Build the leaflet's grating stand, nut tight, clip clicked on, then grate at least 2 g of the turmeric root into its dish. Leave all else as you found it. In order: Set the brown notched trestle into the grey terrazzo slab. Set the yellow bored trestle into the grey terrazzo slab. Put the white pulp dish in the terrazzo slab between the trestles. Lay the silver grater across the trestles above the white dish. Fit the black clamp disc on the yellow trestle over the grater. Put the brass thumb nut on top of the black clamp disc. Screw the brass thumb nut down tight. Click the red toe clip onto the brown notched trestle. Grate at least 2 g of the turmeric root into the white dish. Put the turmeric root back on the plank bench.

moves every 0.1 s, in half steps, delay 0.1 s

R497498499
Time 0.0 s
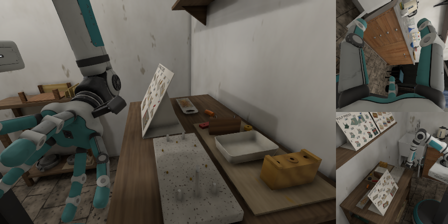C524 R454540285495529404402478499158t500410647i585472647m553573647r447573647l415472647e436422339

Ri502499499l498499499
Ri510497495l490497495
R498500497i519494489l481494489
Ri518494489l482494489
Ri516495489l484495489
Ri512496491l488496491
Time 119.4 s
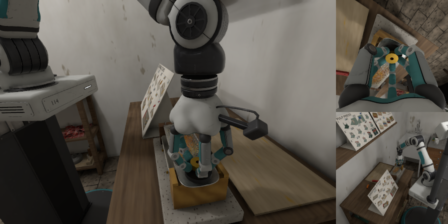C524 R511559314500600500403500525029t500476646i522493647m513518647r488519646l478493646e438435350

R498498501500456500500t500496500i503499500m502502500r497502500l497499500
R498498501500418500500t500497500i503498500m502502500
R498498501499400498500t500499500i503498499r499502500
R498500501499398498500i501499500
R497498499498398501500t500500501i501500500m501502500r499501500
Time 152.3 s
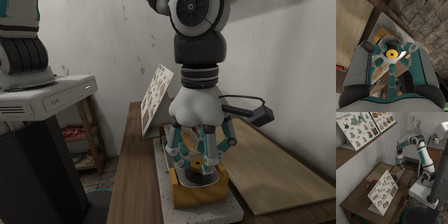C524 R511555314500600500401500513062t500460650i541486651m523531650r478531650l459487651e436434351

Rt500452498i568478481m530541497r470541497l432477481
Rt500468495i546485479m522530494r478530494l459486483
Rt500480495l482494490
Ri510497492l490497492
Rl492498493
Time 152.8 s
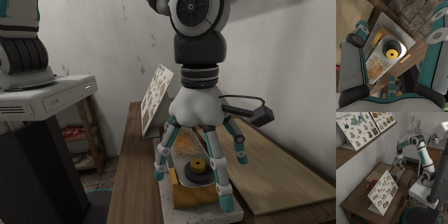C524 R511555314500600500401500513158t500410647i609464632m553572647r448572647l393465634e436434351

hold
R498496501t500503500i502499499m498498500r501498500
R500484509499498498500t500507500m496495500r503495500
R505472520498494497500t500510500m494493500r505493500
R511456535495486491500t500511500m494492500r506492500
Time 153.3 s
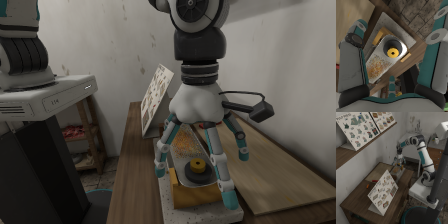C524 R512552316501600500401501511152t500415647i612463630m549567647r451568647l392465633e435432353

R513446548491476484500t500510500m494492500r506492500
R516442557487468473500t500507500m494492500r506491500
R517444564483462466500t500506500m494491500r506491500
R518450565480460463500t500505500m493491500r507491500
R518458565478460464500t500506500m493490500r507491500
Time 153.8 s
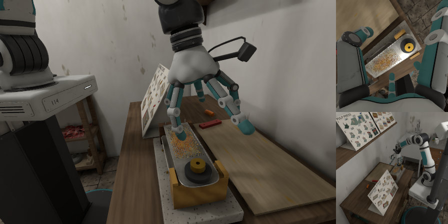C524 R518538331528596490405525479122t500428647i611464631m540554647r460555647l392465633e420420364

R518464565478460464500t500507499m493490500r507491500
R519468567477460463500t500508500m493490500r507490500
R520472569477462463500t500508500m493491500r507490500
R521476571477462463500t500509500m493491500r507490500
R522482572474462462500t500509500m493491500r507490500
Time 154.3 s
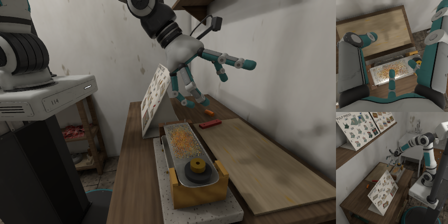C524 R525529350562577488433544440091t500440647i611464631m529541647r470541647l392465633e409415372

R523488579472462463500t500508500m493490500r507490500
R528494592473460472500t500509500m493490500r507490500
R532502599471456482500t500510500m493490500r507491500
R536510601471456498500t500511500m497496500r503496500
R537520599471458514500t500511500m497496500r503495500
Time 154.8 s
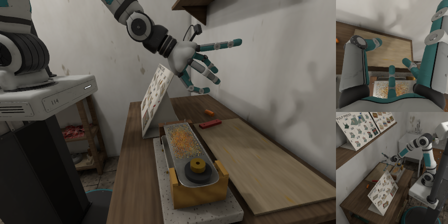C524 R534529375579561499472534410060t500455647i611464631m520527647r480528647l392465633e414417377

R535526588474460528500t500511500
R530532577478462538500t500511500
R525538569480464541500t500507498i501500499m495494498r505494498l496499497
R523546565480464541500t500501500i502500498m499499500r501500500l496498496
R522554559482464542500t500502500
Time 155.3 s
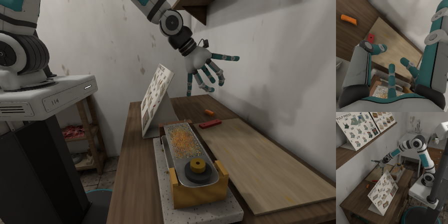C524 R541540396554584506500508400043t500468646i611464631m516523646r483523646l390464632e428424382

R518560549482466542500t500501501i503499497
R516568541484466541500m501501500
R515574535487466542500l499500499
R512582525488466541500
R509588520489468538500
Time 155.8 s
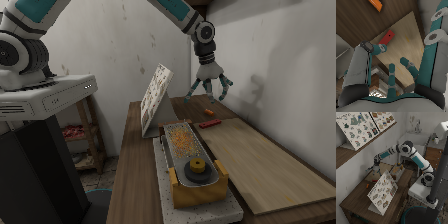C524 R545560407515599503531499405045t500469647i612464630m518525646r482525647l387463629e451443389

R505584513493478529500
R501574506497488515500
R498552501498496505500
R496532497
R499514498
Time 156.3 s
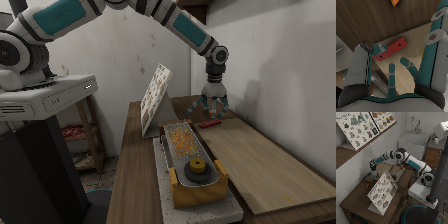C524 R546578409499600500542500409045t500469647i612464630m518525646r482525647l387463629e461460392

R499506498502500499500
R499500498
hold
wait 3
R498498497
hold
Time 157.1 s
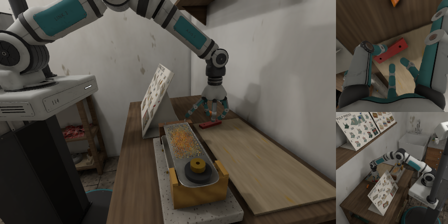C524 R546579409500600501542501409045t500469647i612464630m518525646r482525647l387463629e462460392

hold
hold
R498506497
R498516497
R498524497498500501500
R499526498t500502500i501500499m499499500r501498500
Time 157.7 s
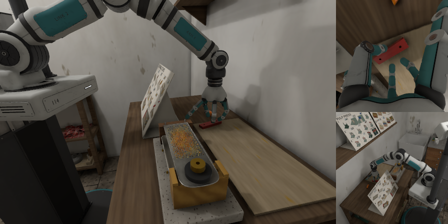C524 R546581408500600501542501409045t500469647i612464630m518525646r482525647l387463629e463463392

R497524499t500506500m497496500r503495500
R499516498t500509500m495493500r505493500
R498508497t500506500m494492500r503495500
Rt500506500m497496500r503495500
Rt500502499m500499499r501499499
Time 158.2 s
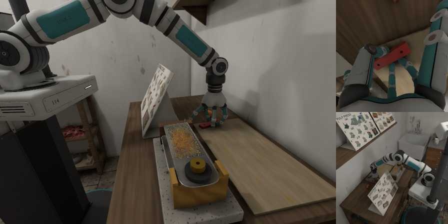C524 R546587408499600500542500409031t500476647i610464632m513519647r486519647l387463629e464465392

R497498499t500509496i501499499m497495497r504494497l502501502
Rt500515491i498500502m493489493r508489493l506502505
Rt500519489i495502504m491486491r510486491
Ri493503506r509486491l506502505
Ri494502505m491486492r508485491l506502505
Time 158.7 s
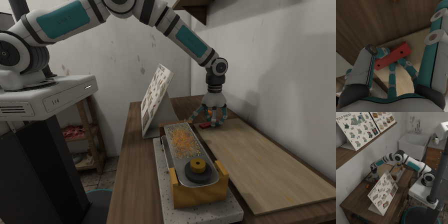C524 R546587408499600500542500409027t500479646i607465634m512518646r488518646l392465633e464465392

Rt500518490i494502505r508485492l506502505
Ri495501504m492486492l506502504
R497496499i497501502l506502504
R497484499l507502504
R498470497l507502504
